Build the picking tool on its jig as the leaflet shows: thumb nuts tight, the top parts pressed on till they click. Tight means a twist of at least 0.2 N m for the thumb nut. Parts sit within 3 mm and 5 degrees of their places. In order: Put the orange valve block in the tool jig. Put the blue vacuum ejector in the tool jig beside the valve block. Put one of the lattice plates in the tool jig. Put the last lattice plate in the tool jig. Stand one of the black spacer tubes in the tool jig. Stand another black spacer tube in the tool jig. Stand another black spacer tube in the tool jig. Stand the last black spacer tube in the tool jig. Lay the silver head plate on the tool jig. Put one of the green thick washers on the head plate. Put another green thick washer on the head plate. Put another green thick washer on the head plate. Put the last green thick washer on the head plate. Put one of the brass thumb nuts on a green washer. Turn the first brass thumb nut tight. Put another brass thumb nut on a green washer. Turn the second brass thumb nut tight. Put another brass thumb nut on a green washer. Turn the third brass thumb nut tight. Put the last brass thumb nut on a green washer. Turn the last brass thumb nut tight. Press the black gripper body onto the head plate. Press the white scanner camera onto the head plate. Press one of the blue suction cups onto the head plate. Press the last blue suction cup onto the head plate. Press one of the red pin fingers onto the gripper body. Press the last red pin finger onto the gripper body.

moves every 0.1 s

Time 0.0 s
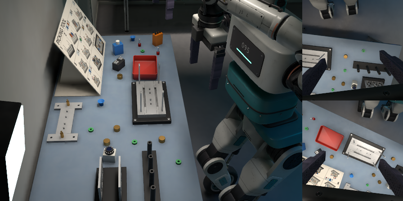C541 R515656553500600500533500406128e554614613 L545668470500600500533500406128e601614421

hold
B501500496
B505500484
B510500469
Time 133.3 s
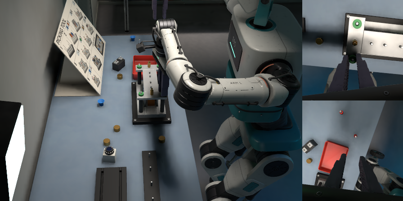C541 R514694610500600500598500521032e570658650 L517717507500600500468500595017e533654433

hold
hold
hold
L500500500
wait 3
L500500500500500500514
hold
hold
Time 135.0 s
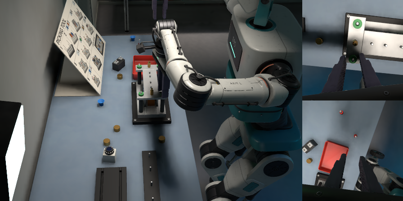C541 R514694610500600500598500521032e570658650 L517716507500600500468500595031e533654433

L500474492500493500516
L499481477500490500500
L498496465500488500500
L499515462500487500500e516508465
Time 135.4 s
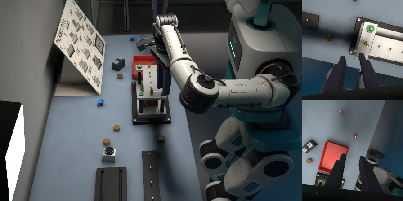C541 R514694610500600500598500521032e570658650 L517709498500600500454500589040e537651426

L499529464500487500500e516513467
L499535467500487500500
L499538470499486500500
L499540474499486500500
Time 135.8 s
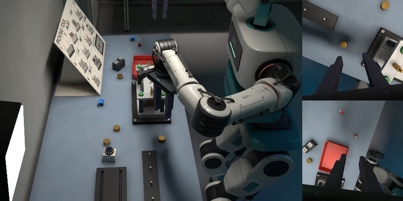C541 R514694610500600500598500521032e570658650 L517724483500600500437500577047e544659412

L499539479500488500500
L499533486500490500500
L500523492500493500500
L500511496
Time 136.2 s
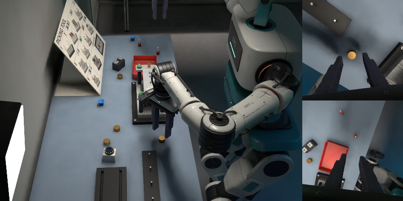C541 R514694610500600500598500521032e570658650 L516737476500600500426500567047e547666407

hold
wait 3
L500499501
hold
hold
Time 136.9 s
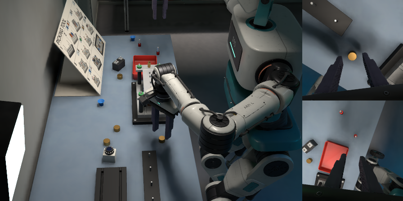C541 R514694610500600500598500521032e570658650 L516739476500600500425500567047e548666407

L501509501e499501501
L501518501e498505502
L501520500e498507502
L501516500
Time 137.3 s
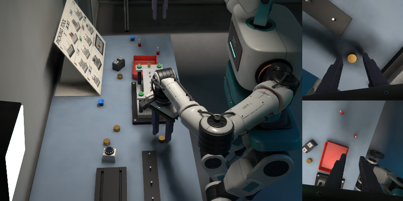C541 R514694610500600500598500521032e570658650 L517745476500600500425500567047e547668408

L500509499
hold
L500500500
L500500500500500500460
L500500500500500500460
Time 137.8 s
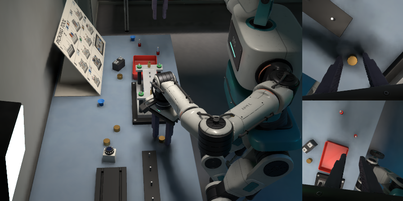C541 R514694610500600500598500521032e570658650 L517747476500600500425500567047e547669408

L500500500500500500460
L500500500500500500460
L500500500500500500476
hold
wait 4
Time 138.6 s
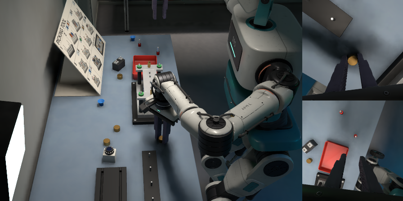C541 R514694610500600500598500521032e570658650 L517747476500600500425500567023e547669408

L500486504500492500500
L501472510500484500500
L501464517500477500500
L500462522500472500500
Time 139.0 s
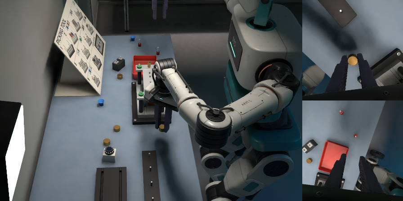C541 R514694610500600500598500521032e570658650 L517734481499600500410499543023e545665410

L500462525500470499500e488476520
L501463526500469499500
L501463528500469500500
L501464529500469500500
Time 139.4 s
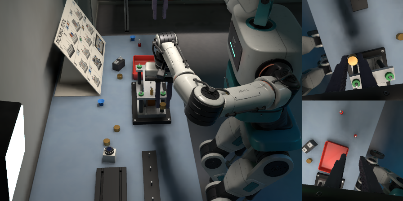C541 R514694610500600500598500521032e570658650 L517718493500600500400500497023e540655420

L500466530500469500500
L500470530500470500500e494476528
L501483525500475500500
L501496519501482500500
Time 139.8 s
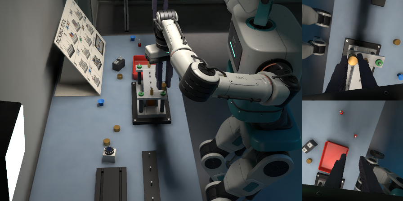C541 R515694610500600500598500521032e570658650 L518708505500600499410500457023e537645432

L500502510501491500500
L499501503500497500500
hold
hold
hold
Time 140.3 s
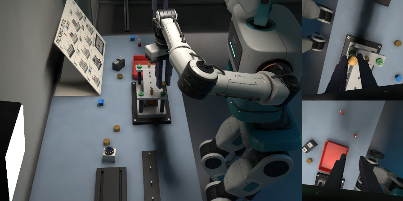C541 R514694610500600500598500521032e570658650 L517708507500600500412500452023e536645434

hold
L500500499
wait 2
L501500500
hold
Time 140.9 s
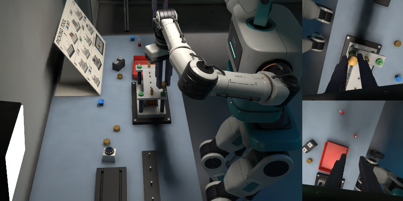C541 R514694610500600500598500521032e570658650 L517708507500600500412500452023e536645434

L500500500
L500504500
L500511500
L500515500
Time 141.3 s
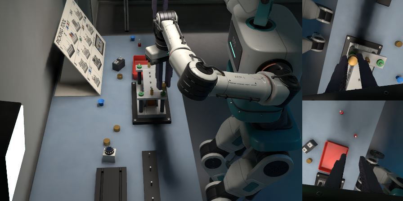C541 R514694610500600500598500521032e570658650 L517710507500600500412500452023e535646434

L500513500
L501508500
L501504500
hold
hold
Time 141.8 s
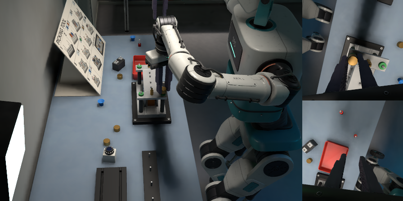C541 R515694610500600500598500521032e570658650 L518714507500600500412500452023e535648434

L500503500500522500500e499503499
L500503500500544500500
L500503500500552500500
L500503500500552500500e498508500
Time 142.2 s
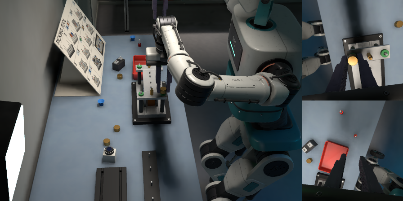C541 R514694610500600500598500521032e570658650 L517714507500600500400500503023e534651434

L500503500500552500500
L501503500500553500500
L501503500500553500500
L501503500500552500500e498507500
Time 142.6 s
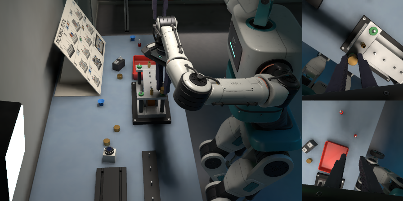C541 R514694610500600500598500521032e570658650 L517714507500600500425500566023e533654434

L501503500500552500500
L501503500500553500500
L501502500500553500500
L501502500500552500500e498507502
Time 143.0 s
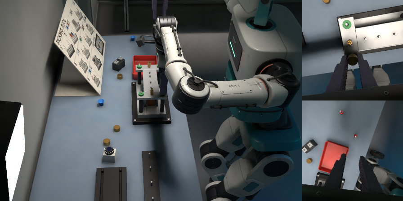C541 R514694610500600500598500521032e570658650 L517714507499600500505500600023e532658434

L501502499499552500500
L501502499499553500500e499505500
L501502499499553499500
L501503499499549499510
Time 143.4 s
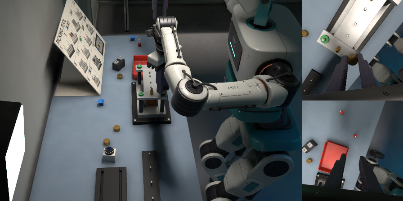C541 R514694610500600500598500521032e570658650 L517714507500600500575500566023e531660434

L501502499500530500500
L501502499500510500500
L500502499499502500500
L500500500499496500500
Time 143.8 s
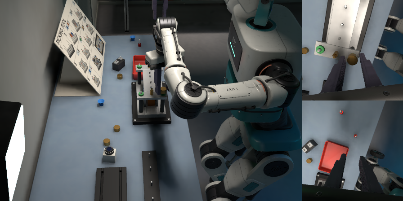C541 R514694610500600500598500521032e570658650 L518714507500600500590500544033e531662434

L500500500500475500500e501494500
L500500500500453500500
L500500500500444500500
L500500500500443500500e502492499
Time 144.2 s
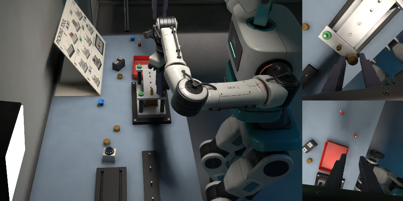C541 R514694610500600500598500521032e570658650 L518715507500600500550500587033e532660434

L500500500500442500500
L500499500500442500500
L500500500500442500500e502491500
L500500500500442500500
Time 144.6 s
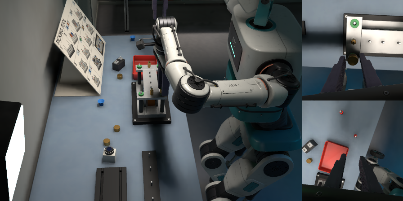C541 R514694610500600500598500521032e570658650 L518715507500600500464500593033e532656434

L500500500500442501500
L500500500500442500500e503490499
L500500500500442500500
L500500500500442500500
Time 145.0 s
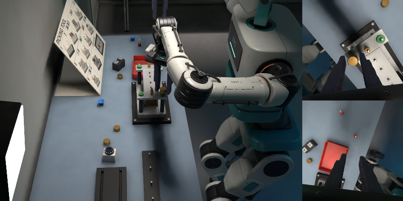C541 R514694610500600500598500521032e570658650 L517714507500600500404500530033e534652433

L501500500500442500500e503490500
L500500500500442500500
L500499500500442500500e504488501
L500500500500442500500
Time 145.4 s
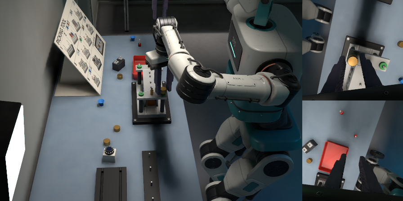C541 R514694610500600500598500521032e570658650 L518714507500600500411500454033e535647434

L500500500500442500500
L500500500501442500500e505488501
L500500500500442500500
L500500500500442500500
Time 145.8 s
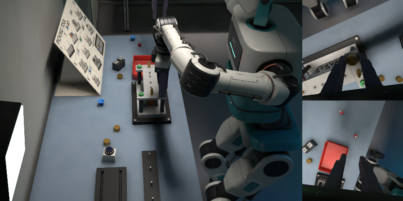C541 R514694610500600500598500521032e570658650 L518714507500600500492500400033e537642434

L500500500500442500500e505487502
L500500500501446500466
L500499500501467500500
L500500500500489500500
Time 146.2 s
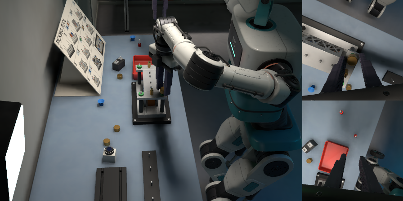C541 R514694610500600500598500521032e570658650 L518714507500600500561500420033e539638435

hold
hold
hold
hold
hold
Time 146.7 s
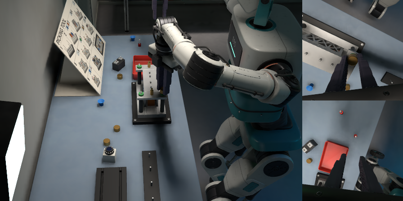C541 R514694610500600500598500521032e570658650 L517714507500600500562500421023e539638435

L500500500500525500500
L500500500500550500500e496510498
L500500500500557500500
L500500500500557500500
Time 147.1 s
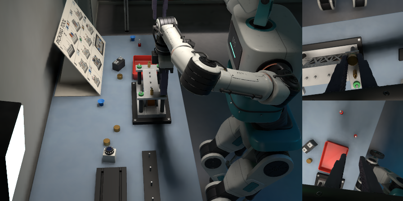C541 R514694610500600500598500521032e570658650 L517714507500600500496500400023e537642434

L500500500500558500500e496511498
L500500500500558500500
L500500500500558500500
L500500500500558500500e496510500
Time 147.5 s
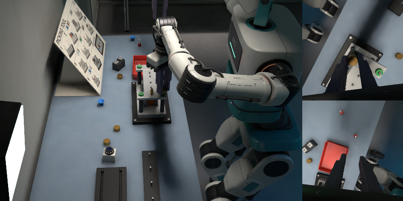C541 R514694610500600500598500521032e570658650 L517714507500600500419500441023e535647434

L500500500500558500500
L500500500500558500500
L500500500500558500500e498507499
L500500500500559500500
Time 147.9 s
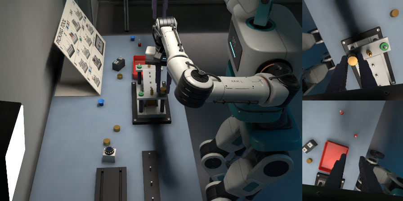C541 R514694610500600500598500521032e570658650 L517715507500600500403500526023e534651433

L500500500500558500500
L500500500500558500500e498508500
L500500500500558500500
L500500500500558500500
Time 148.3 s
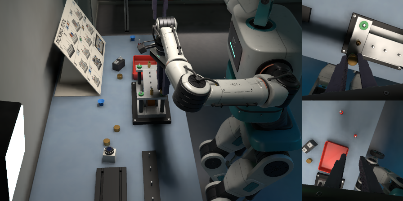C541 R514694610500600500598500521032e570658650 L517715507500600500460500592023e533655434

L500500500500558500500e498507500
L500500500500558500500
L500500500500558500500
L500500500500558500500e499506500
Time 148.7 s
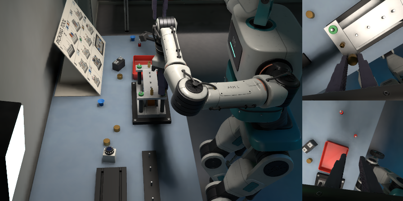C541 R514694610500600500598500521032e570658650 L517715507500600500546500589023e532659434

L500500500500558500500
L500500499500554500510
L500500499500534500500
hold
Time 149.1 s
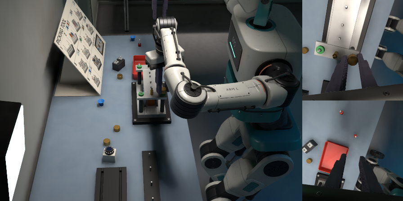C541 R514694610500600500598500521032e570658650 L517715507500600500590500544023e531662434

hold
L500500500500500500500
hold
L500500501500496500500
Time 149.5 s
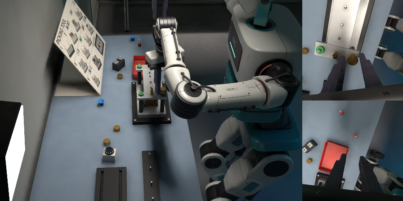C541 R514694610500600500598500521032e570658650 L517715507500600500590500543033e531662434

L500500500500475500500e501494500
L500500500500453500500
L500499500500443500500
L501500500500442500500e502492498
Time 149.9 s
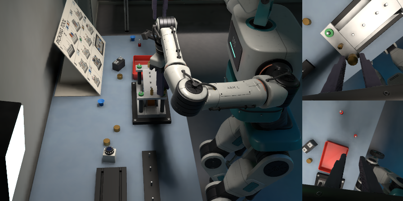C541 R514694610500600500598500521032e570658650 L518714507500600500540500592033e531660434

L500500500500442500500
L500500500500442500500
L500500500500442500500e503491497
L500500500500442500500
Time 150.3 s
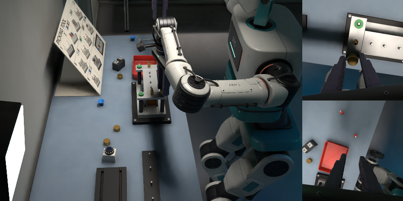C541 R514694610500600500598500521032e570658650 L518715507500600500463500593033e532656434

L500500500500442500500
L500500500500442500500e503490499
L500500500500442500500
L500500500500442500500
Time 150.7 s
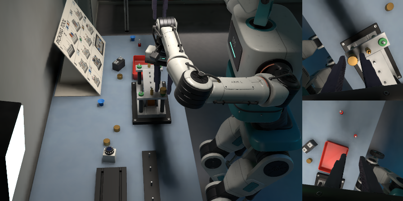C541 R514694610500600500598500521032e570658650 L517715507500600500402500519033e534652433

L500500500500442500500e503490500
L500500500500442500500
L500499500500442500500
L500500500500442500500e504488501
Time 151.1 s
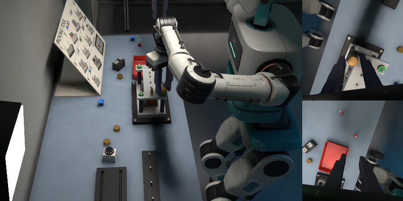C541 R514694610500600500598500521032e570658650 L517715507500600500424500435033e535648433

L500500500500442500500
L500500500500442500500
L501500500500442500500e505488501
L500500500501442500500
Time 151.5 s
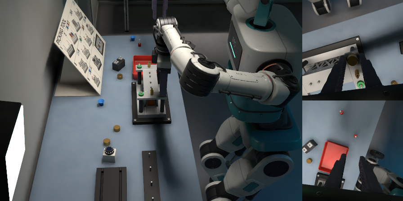C541 R514694610500600500598500521032e570658650 L518715507500600500503500400033e537643434

L500499500501442500500e506486502
L500499500500446500466
L500500500500467500500
L500500500500489500500
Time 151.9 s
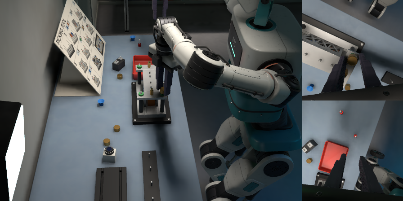C541 R514694610500600500598500521032e570658650 L518715507500600500561500421032e539638435

L500500500
hold
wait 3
L500500500500525500500
L500500500500550500500e495511497
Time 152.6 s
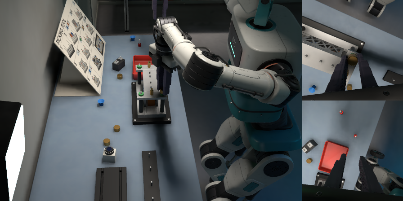C541 R514694610500600500598500521032e570658650 L517715507500600500558500418024e538639435

L500500500500557499500
L500500500500558499500e495513498
L500500500500558500500
L500500500500558500500e496511499
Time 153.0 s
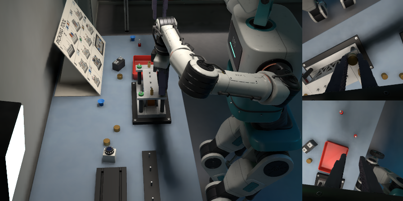C541 R514694610500600500598500521032e570658650 L517715507500600500463500407024e536645434

L500500500500558500500
L500500500500558500500e497509499
L500500500500558500500
L500500500500558500500
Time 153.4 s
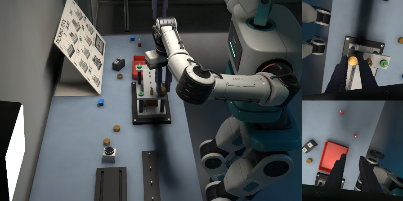C541 R514694610500600500598500521032e570658650 L517715507500600500404500471024e534649434

L500500500500558500500e497510500
L500500500500558500500
L500500499500558500500e498508499
L500500499500558500500
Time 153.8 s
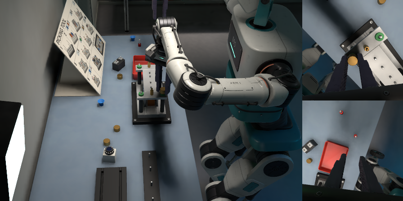C541 R514694610500600500598500521032e570658650 L517715507500600500417500556024e533654434

L500500500500558500500
L500500500500558500500e498507501
L500500500500558500500
L500500499500558500500
